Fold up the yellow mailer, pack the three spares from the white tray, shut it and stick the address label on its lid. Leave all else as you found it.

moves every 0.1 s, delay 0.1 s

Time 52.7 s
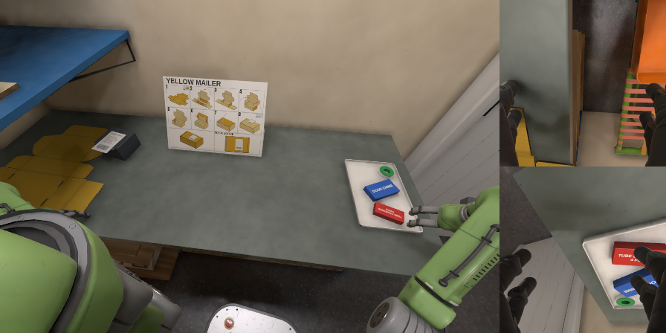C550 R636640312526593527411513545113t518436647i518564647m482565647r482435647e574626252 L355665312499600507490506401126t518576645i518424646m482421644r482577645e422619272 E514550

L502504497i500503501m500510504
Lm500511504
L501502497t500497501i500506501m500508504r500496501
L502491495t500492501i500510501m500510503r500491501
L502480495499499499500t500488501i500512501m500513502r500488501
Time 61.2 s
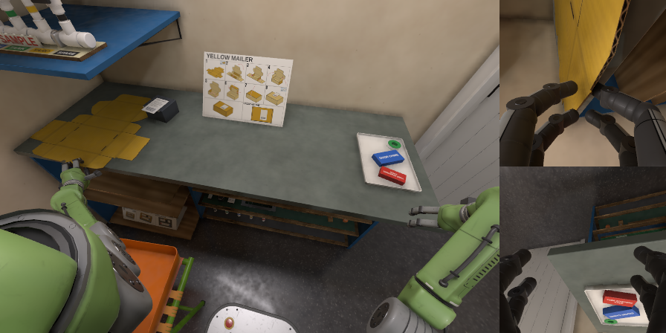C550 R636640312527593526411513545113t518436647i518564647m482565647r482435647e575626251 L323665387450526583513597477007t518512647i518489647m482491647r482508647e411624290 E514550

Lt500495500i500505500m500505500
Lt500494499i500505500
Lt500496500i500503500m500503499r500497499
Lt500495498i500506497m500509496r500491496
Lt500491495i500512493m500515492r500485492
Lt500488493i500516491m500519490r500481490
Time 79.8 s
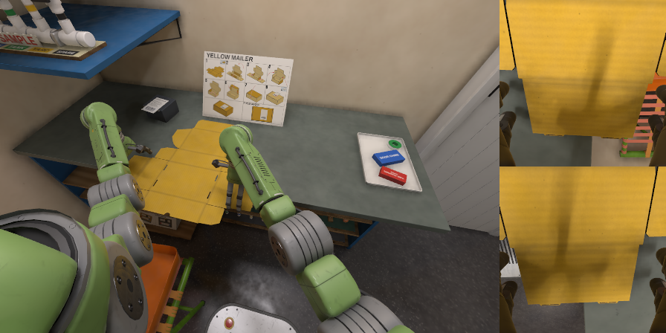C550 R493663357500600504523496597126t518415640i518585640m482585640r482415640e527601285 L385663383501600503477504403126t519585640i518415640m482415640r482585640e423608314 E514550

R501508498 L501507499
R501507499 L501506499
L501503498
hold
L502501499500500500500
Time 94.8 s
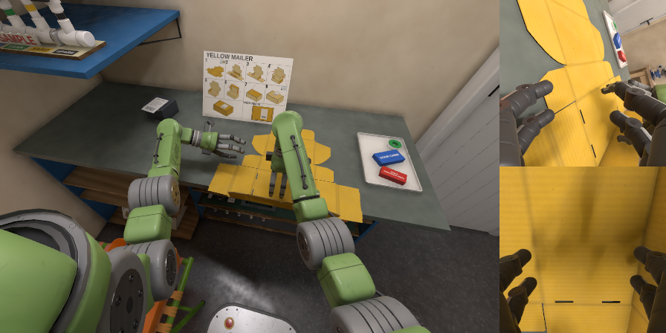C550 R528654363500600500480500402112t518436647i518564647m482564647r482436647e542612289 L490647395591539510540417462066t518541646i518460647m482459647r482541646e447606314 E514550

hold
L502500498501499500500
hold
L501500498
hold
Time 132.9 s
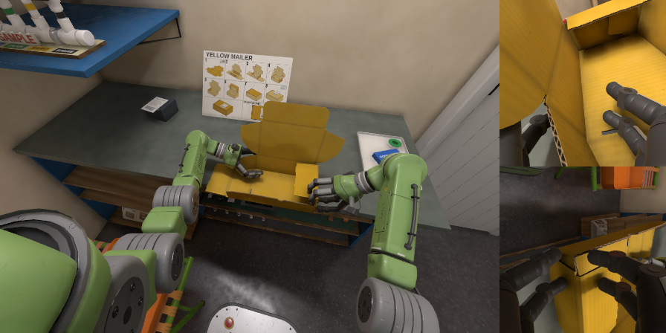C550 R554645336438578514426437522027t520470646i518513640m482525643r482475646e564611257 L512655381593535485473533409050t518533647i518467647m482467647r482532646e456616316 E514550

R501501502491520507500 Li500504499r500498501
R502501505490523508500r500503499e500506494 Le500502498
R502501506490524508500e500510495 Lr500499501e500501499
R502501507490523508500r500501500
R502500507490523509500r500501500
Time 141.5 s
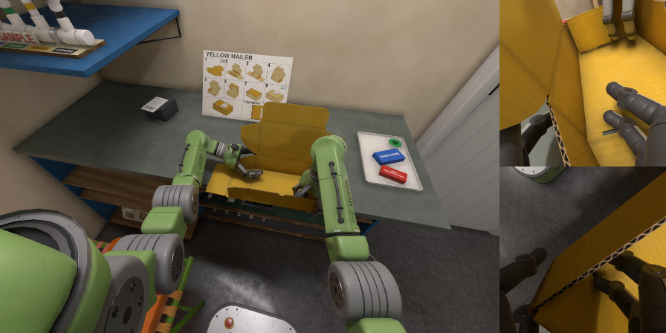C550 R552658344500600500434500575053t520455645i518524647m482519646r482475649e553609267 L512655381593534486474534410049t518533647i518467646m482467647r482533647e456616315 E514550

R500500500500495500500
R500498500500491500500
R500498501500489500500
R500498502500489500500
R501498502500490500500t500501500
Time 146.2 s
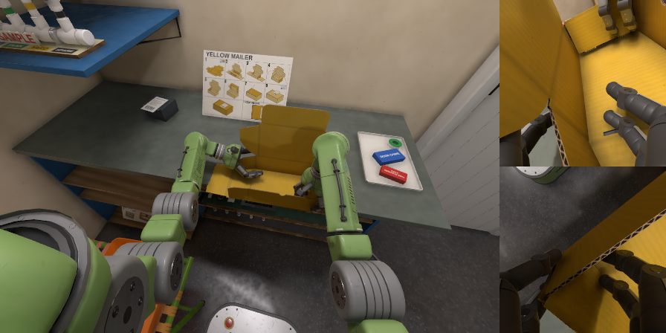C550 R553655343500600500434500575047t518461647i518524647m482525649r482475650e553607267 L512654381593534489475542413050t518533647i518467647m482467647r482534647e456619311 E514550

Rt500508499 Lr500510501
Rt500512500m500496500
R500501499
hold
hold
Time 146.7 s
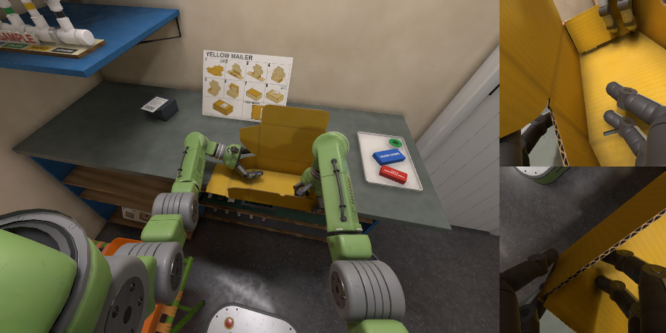C550 R553655343500600500434500575041t518468647i518524647m482521648r482475650e553607267 L512654381593534489475542413050t518533647i518467646m482467647r482533647e456619311 E514550

hold
Rt500501500m500488497r500514497
Rm500487496
Lr500509501
R500500499m499492497r501511497
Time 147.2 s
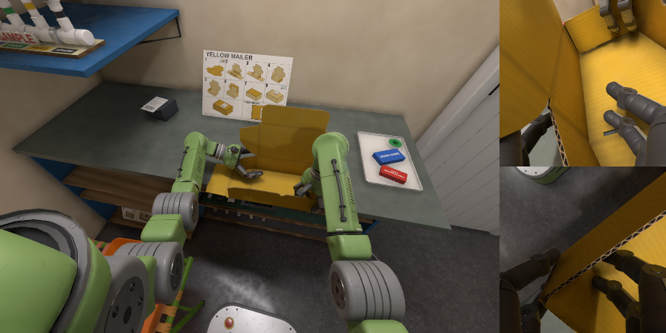C550 R553655343500600500434500575040t518469647i518524647m482517647r482477650e553607267 L512654381593534489474542413050t518533647i518467646m482467647r482533647e455619311 E514550

Rm499493498r501511497
Rm498494498r502510497 Li500504500
Rm498494498r502510497
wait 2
Rt500484499
Lr500509500
hold
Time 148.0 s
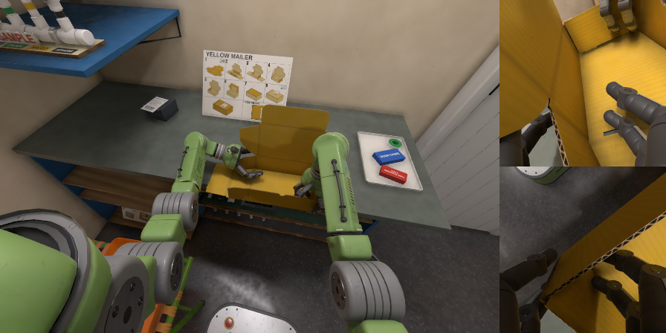C550 R553655342500600500434500575052t518457647i518524647m482517647r482477650e553607267 L512654381593534489474542413050t518533647i518467647m482467647r482533647e455619311 E514550

hold
hold
Lr500508501
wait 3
R500501500500497500500 Li500503499
R501502500500494500500
R501502500500492500500
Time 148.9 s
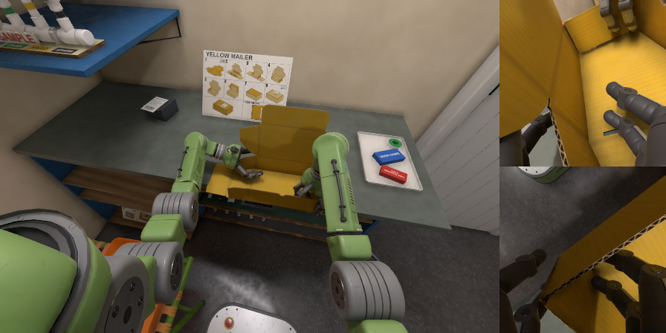C550 R553656343500600500430500572056t518453646i518524647m482517647r482477649e553607267 L512654381593534489474542413050t518533647i518467647m482467647r482533647e455619312 E514550

R501502501500492500500 Li500504499
R501503502500492501500
R501503502500492501500
R501504501500492500500
R501504501500492500500
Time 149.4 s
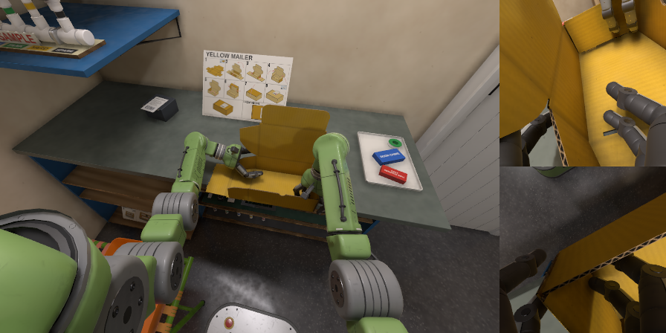C550 R553657343500600500420500561056t518453646i518524647m482514646r482478649e553609268 L512654381593534489474542413050t518533647i518467646m482467647r482533647e456619312 E514550

R501503501500495500500
hold
R500501500
hold
Rm500490498r500507498 Lr500508501
Rm500487495r500513497
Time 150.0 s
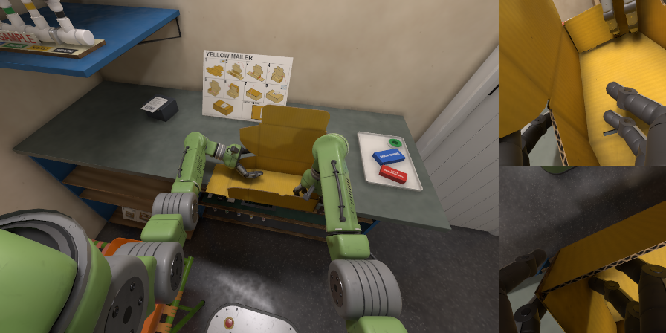C550 R554657344500600500418500557056t518453646i518524647m482513646r482478649e553609268 L512654381593534489474542413050t518533647i518467646m482467647r482533647e456619312 E514550

hold
Rm500491495
hold
Li500505499
hold
hold
Lr500507500
Li500505500
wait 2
R501500500500496500500
R501500500500492500500
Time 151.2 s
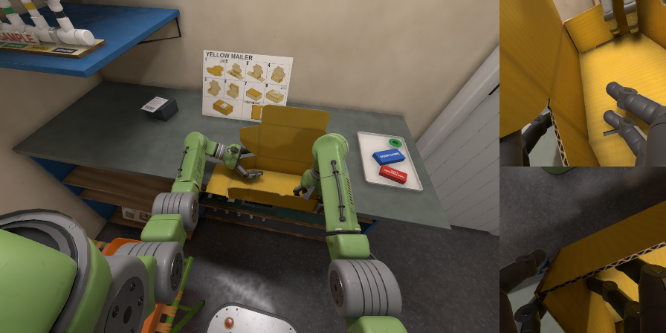C550 R554657344500600500418500557056t518453646i518524647m482511645r482478649e553609268 L512654381593534489475542413050t518533647i518467647m482467647r482533647e456619312 E514550

R502500501501491501500
R502500503501491501500
R502500503500491500500
R502500503500491500500 Li500505499r500507501
R501500503500491500500
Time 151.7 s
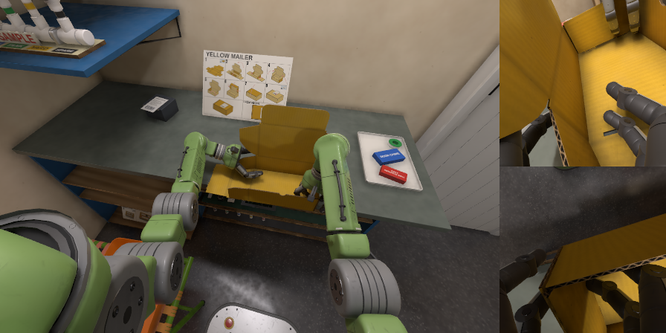C550 R554658344500600500409500542056t518453646i518524647m482510644r482479649e554610269 L512654381593534489475542413050t518533647i518467647m482467647r482533647e455619311 E514550

R501500503500490500500
R502500503501490500500 Li500505499
R502500504501491500500
R502500504500491501500
R501500504500491501500
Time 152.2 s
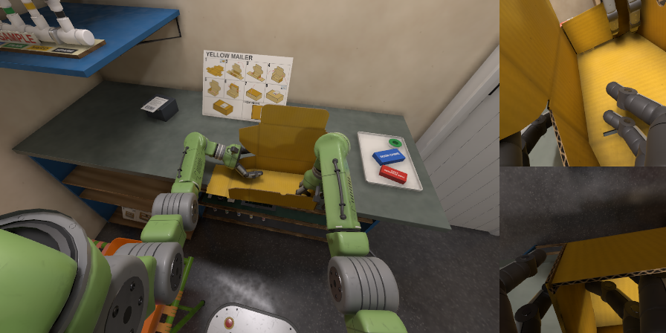C550 R556658346500600500403500526056t518453646i518524647m482509643r482478649e554610271 L512654381594534490475542413051t518533647i518466646m482467647r482533647e455619311 E514550

Li500506499
R500499501501498500500
hold
hold
Rt500512500i500492500m500489495r500507497
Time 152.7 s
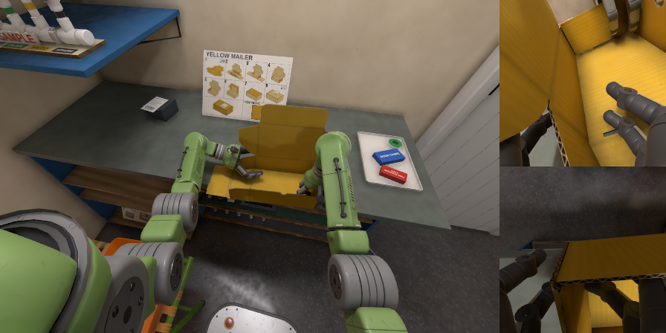C550 R556658346500600500402500520056t518453646i518524647m482508643r482478649e554611271 L512654381593534490475542413051t518533647i518466646m482467647r482533647e455619311 E514550

Rt500516502i500487496m500488494r500512497 Li500507500
Rt500512503i500487496
R500499501t500512502i500487495
Rt500514500i500487494m500490495r500514497
Rt500516499i500488494
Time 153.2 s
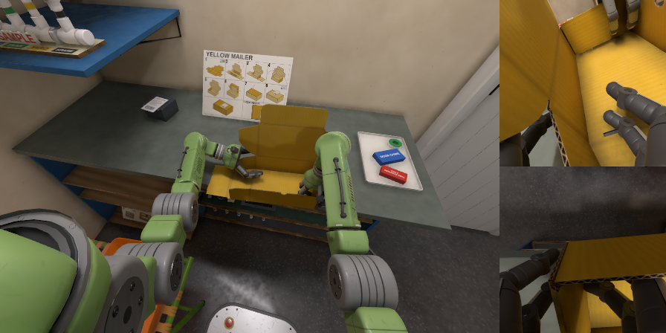C550 R556658346500600500402500520021t518472649i518509642m482506643r482477649e554611271 L512654381594534490475542413051t518533647i518466647m482467647r482533647e456619311 E514550

Rt500516498i500488493 Li500508499
Rt500517497i500488493
hold
hold
Li500508499
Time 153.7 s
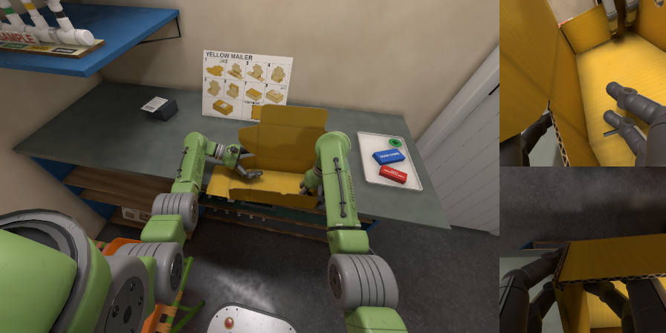C550 R556658346501600499402501520010t518478650i518504639m482506643r482480649e554611271 L511654381593534490475542413050t518533647i518466647m482467647r482533647e455619311 E514550

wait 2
R499499501501499501500
R501500500 Li500509499
R502500500500499501500
R502500500500499501500
R503500499501498501500
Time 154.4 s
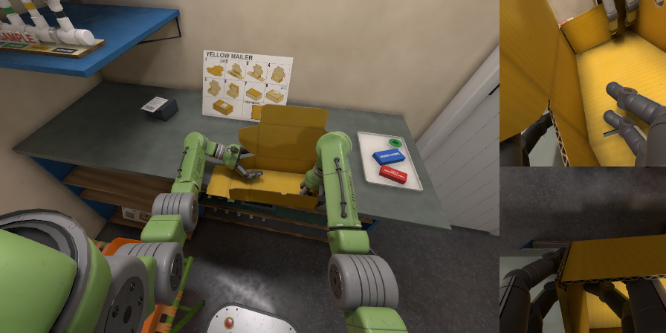C550 R557658346500600499402501518009t519480650i518504640m482506643r482481649e555611271 L512654381594534490475542413050t518533647i518466647m482467647r482533647e456619311 E514550

R503500499
R504500499 L502507496
R505500499501499500500r500510497
R505500498 Lr500506500
R505500498500498500500t500510497
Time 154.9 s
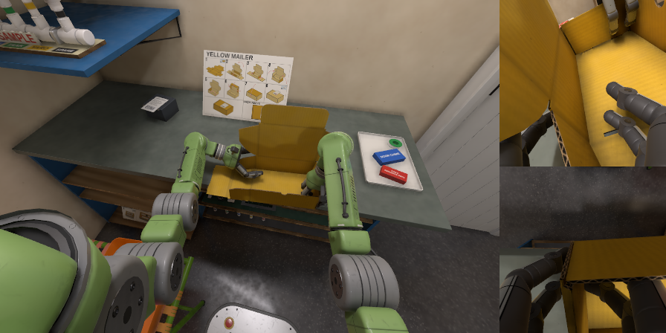C550 R558658346500600500401500517008t519482649i518506640m482507643r482483649e555611271 L512654381594534490475542413050t518533647i518467647m482467647r482533647e456619311 E514550

R506500498t500509497i500486492m500489494
R507501498
R507501498501498501500
hold
R506500498 Lr500505501
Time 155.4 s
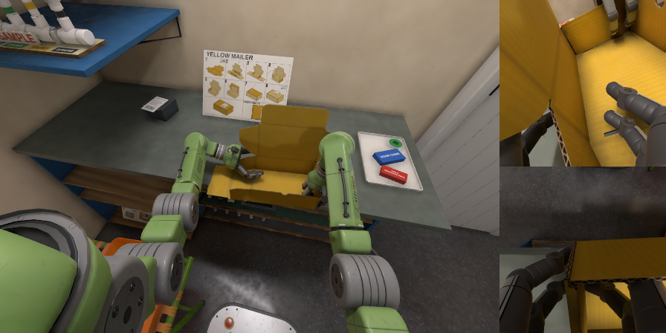C550 R559658346500600499401500515006t519484649i518506640m482507643r482485648e556611271 L512654381594533490476542412049t518533647i518467647m482467647r482534647e456619311 E514550

R505500498
hold
Lr500504500
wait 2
R503503498
R502506498501499501500 Li500507499r500503501
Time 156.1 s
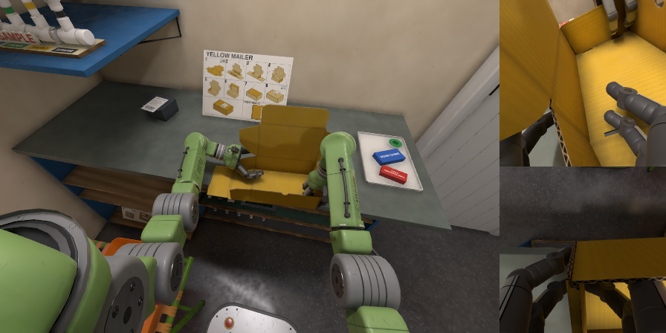C550 R559658346500600499401500515006t519485649i518506640m482507643r482485648e556611271 L512654381594533490475541412049t518533647i518468647m482467647r482534647e456619311 E514550

R502505497502499507500
R504504497503499515500
R506503497503499519500 Lr500503500
R506502497503499519500
R506502497504499519500
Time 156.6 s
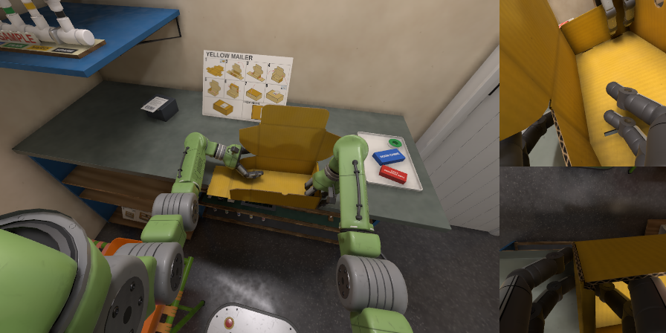C550 R559658346477597502404477515007t519484648i518507640m482507643r482485648e561611270 L512654381594534489475541412049t518533647i518467647m482467647r482534647e456619311 E514550

R505502497504499517500 Li500507498
R504501497502499511500
R502502498501499504500t500506498
R500502498500499494500r500506499 Lr500502500
R499503498499499487500i500482490r500505499
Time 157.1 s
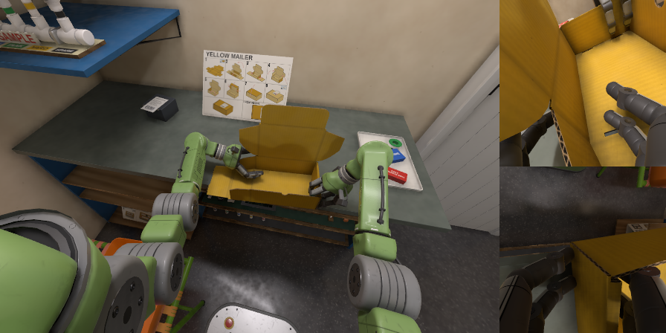C550 R560658346464593505408464514008t519485648i518509642m482509644r482485648e563611269 L512654381594534489475541412050t518533647i518467646m482467647r482534647e456619311 E514550

R498504499498499483500t500505499r500506499 Li500507499
R497504499498499481500
R498505499498500481500
R498506498498500481500
R498506498498499480500
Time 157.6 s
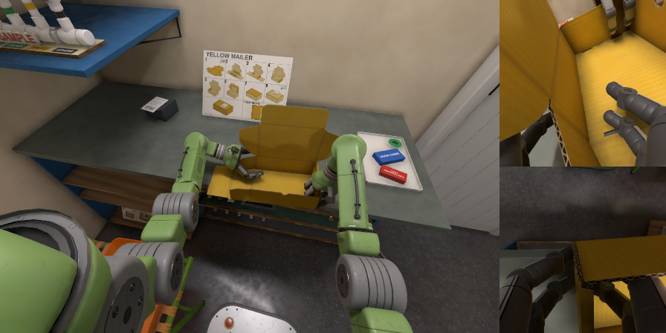C550 R559659346498600500401498515005t519484649i518505639m482506642r482485648e556611271 L512654381594534489475542413050t518533647i518467646m482467647r482533647e456619312 E514550

R499507499498499480500
R500506498499499487500
R501505498500499496500 Li500507500
R503504498501499508500
R505503497503499517500
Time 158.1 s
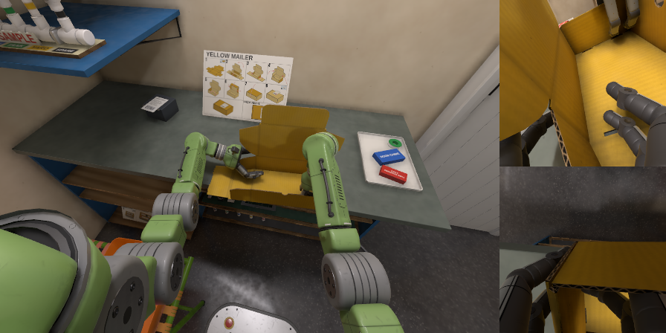C550 R558659346514599497402514514003t519483649i518502638m482504640r482484649e553611272 L512654381594534489475541412050t518533647i518467647m482467647r482533647e456619312 E514550

R506502497504500520500
R506502497503499520500 Li500507499
R506501497503499520500
R506501497503499520500
R506501497503499519500
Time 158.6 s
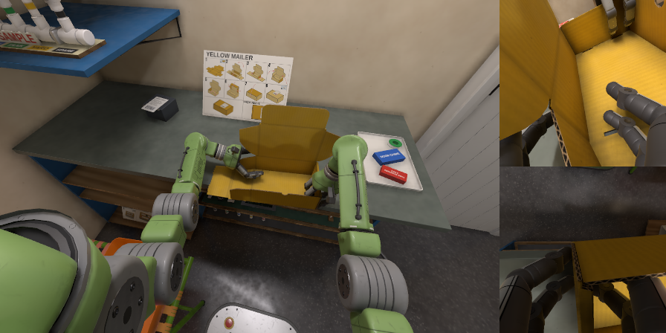C550 R559659346480598502403480515007t519483649i518505640m482506642r482484649e561610269 L512654381594534490475541412050t518533647i518467647m482467647r482533646e456619311 E514550

R506501498503499517500
R505501498503499511500 Lr500502501
R503502498501500504500
R501502498499500494500
R499503498499499486500
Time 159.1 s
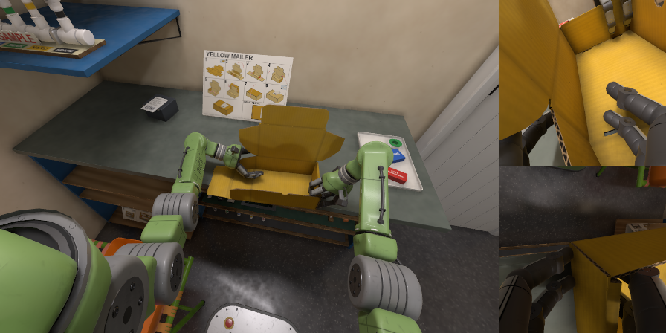C550 R560658346464593505408463514009t519484649i518508641m482508643r482484649e563610269 L512654381594534490475541412050t518533647i518467647m482467647r482533647e456619311 E514550

R498503499498499483500
R498504499498500482500 Li500507498
R498505499498500481500
R498505498498499481500
R499506499497499480500 Lr500503500
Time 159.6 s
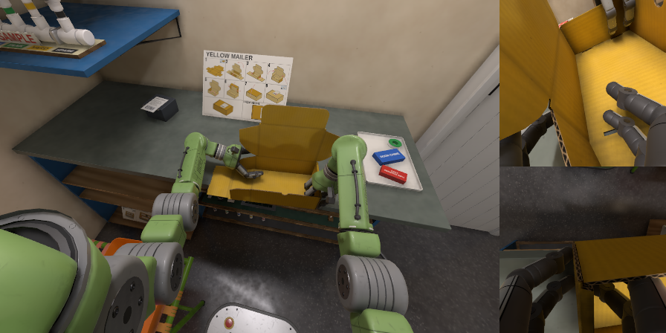C550 R559659346495600500401495515005t519484649i518505639m482506642r482484649e556610271 L512654381594534489475542413050t518533647i518467646m482467647r482533647e456619312 E514550

R499506499497500480500
R500505498499500486500 Li500507499
R502505498500499496500
R504503498502499508500
R505502497503499518500
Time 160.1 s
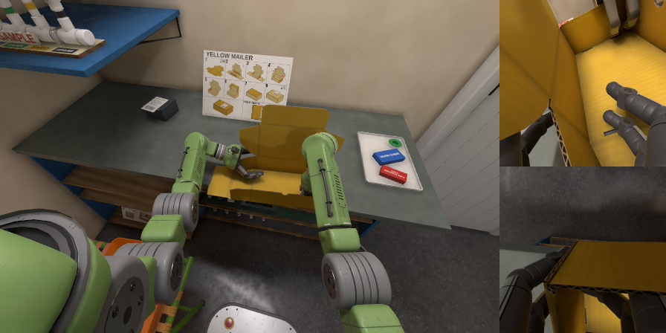C550 R559660346514599497402515514003t519483649i518502638m482503640r482484649e553610272 L512654381594534489475542413050t518533647i518467646m482467647r482533647e456619312 E514550

R506501497503499521500
R507501497503499520500
R506501497503500519500 Lr500503500
R506501497503500519500
R506501498503499519500
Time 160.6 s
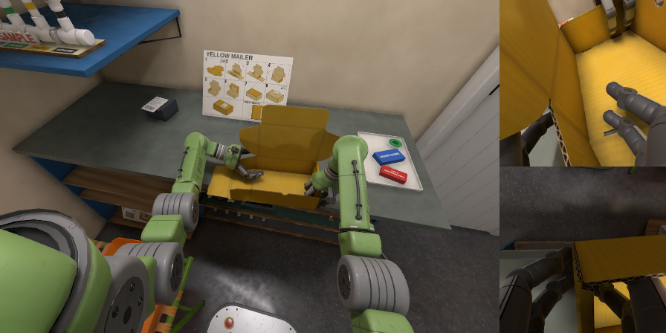C550 R559659346480598502403480515007t519483649i518505640m482506642r482483649e560610269 L512654381594534489475541412050t518533647i518467646m482467647r482533647e456619311 E514550

R506501498503499517500 Li500507499
R505501498502499511500
R503501498501499504500
R501502498500499494500
R499502498499500486500
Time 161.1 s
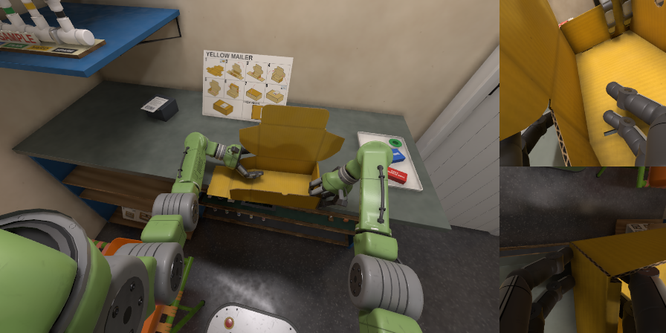C550 R560658346464593504408463514009t519484649i518508642m482508643r482484649e563610269 L512654381593534489475541412050t518533647i518467646m482467647r482533647e456619311 E514550

R498503499498500483500
R498504499498499482500
R498504499497499481500
R498505499497500480500 Li500507500
R499506499498500479500 Lr500504500
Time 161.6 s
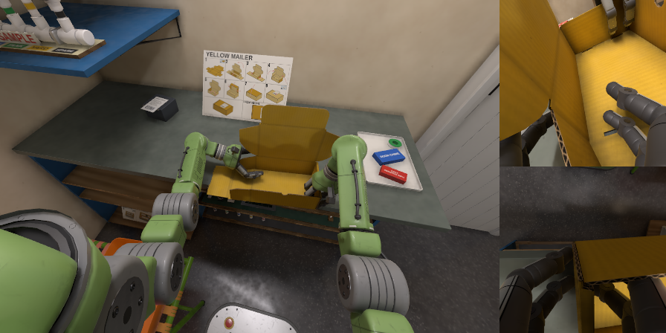C550 R559659346495600500401495514005t519484649i518505639m482505641r482484649e556610271 L512654381593534489475542413050t518533647i518467646m482467647r482533647e456619312 E514550

R499506498498500480500
R500505498499499487500
hold
Li500507499
hold
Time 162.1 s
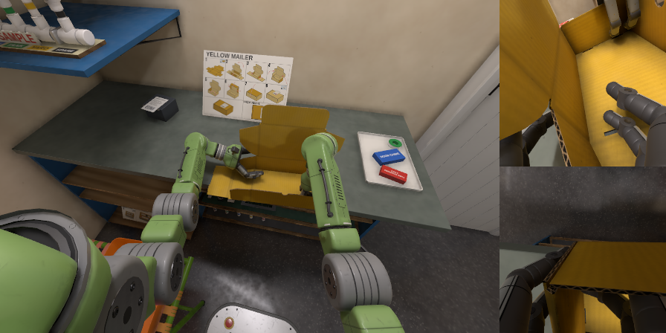C550 R558660346516599497402517514003t519483649i518502638m482503640r482484649e552610272 L512654381594534490475542412050t518533647i518467647m482467647r482533646e456619311 E514550

Lr500504501
hold
R502504498500500500500 Li500507498
R502503498501500506500
R503502498502499512500
R504502498503499516500
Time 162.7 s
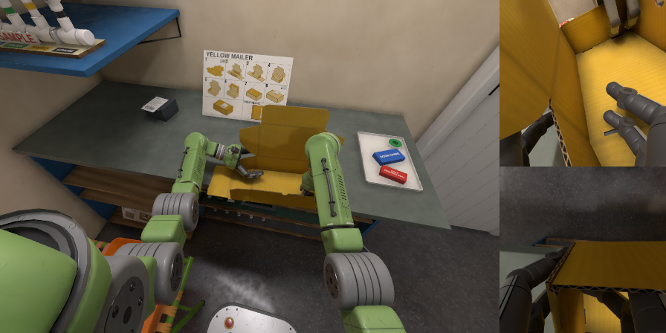C550 R558659346508600498401508515004t519483649i518502638m482503640r482483649e554610271 L512654381594534490475542412049t518533647i518467647m482467647r482533647e456619311 E514550

R504501498503499516500 L500506497
R503500498502499510500 L501501500
R502499498 L499496503
L487493504i500505499r500502500
L473490504i500498501
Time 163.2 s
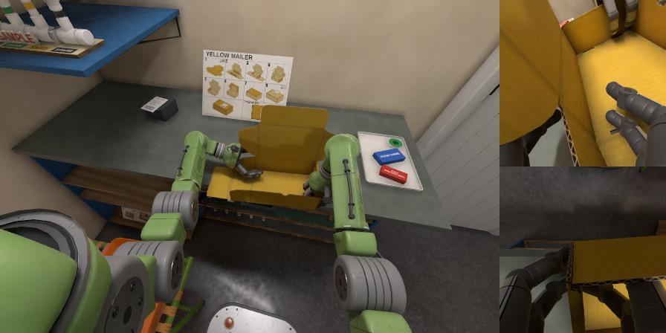C550 R558659345494600500401494514005t519482649i518503639m482504641r482483649e556609269 L510653381593534489475542413044t518533647i518473645m482467647r482536647e455617312 E514550

Rr500509497 L460491503i500495501r500498499
Rr500510497 L452493502i500495501r500497500
L447493501500495500500
Rr500511497 L450492500500490500500r500498500
L469494499500492500500i500499500
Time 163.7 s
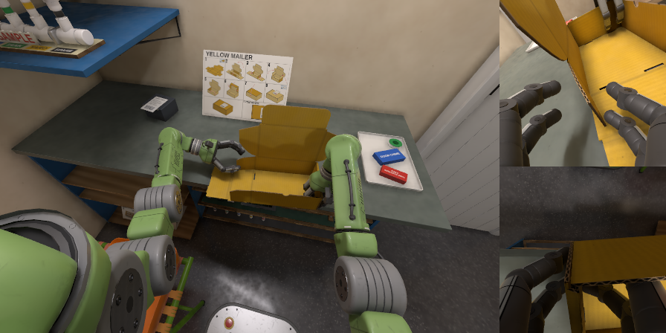C550 R559659345494600501401494514005t519482649i518503639m482504641r482483649e557609269 L485649383594534497482543411049t518533647i518468646m482467647r482533647e444615311 E514550

L490497499
L500499499
hold
L500498497502501501500t500497500i500503500m500503500r500497500
L497489485511503507500t500495500i500505500m500505500r500495500
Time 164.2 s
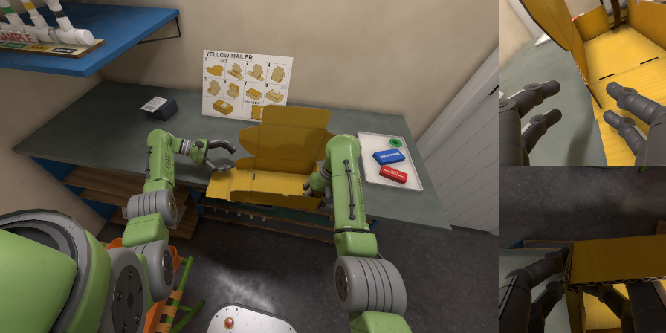C550 R559659345494600501401494514005t519482649i518503639m482504641r482483649e557609269 L482648383594534499483543412048t518532647i518468646m482468647r482532647e442616309 E514550

L493479472520506513500t500495500m500505500r500495500
L494474466525509516500t500499500i500501500m500502500r500498500
L499474468526511516500t500493499i500510498m500510498r500490498
L512478474525514515500t500498500i500502500m500502500r500498500
L524483481523517513500t500495499i500507499m500508498r500493498
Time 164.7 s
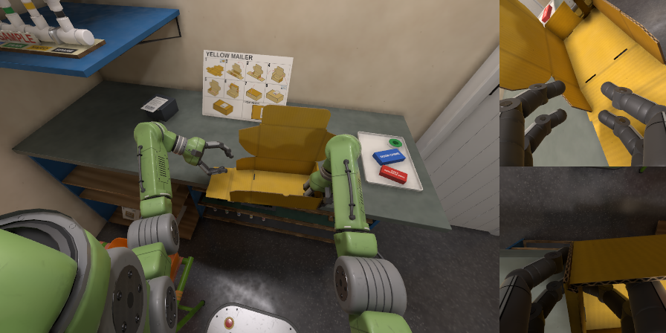C550 R559659346494600501401494514005t519482649i518503639m482504641r482483649e557609269 L481637369582558505456568441032t518524646i518476646m482477646r482524646e448621293 E514550

L536486488522520512500t500502501i500498501m500497501r500502501
L544488492521522511500
L548489494520522511500i500497501m500496501
L550490495519521510500
L550493495516517509500r500501500
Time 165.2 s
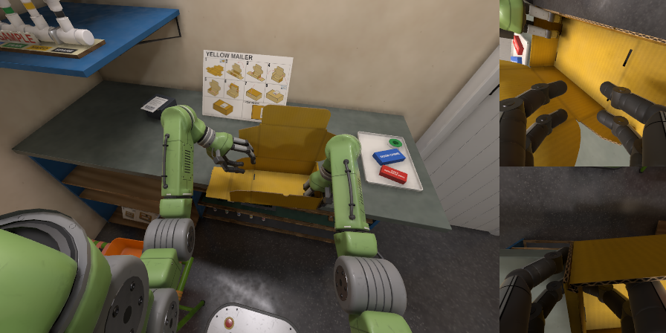C550 R559659345494600501401494514005t519482649i518503639m482504641r482483649e556609269 L503631365569573501428568491036t518526647i518475647m482474647r482525647e458620295 E514550

L549497497512513508500
L548501499508508507500
R500500499500500501500 L546503500504504506500
L545505500502502506500
L545506501502501506500
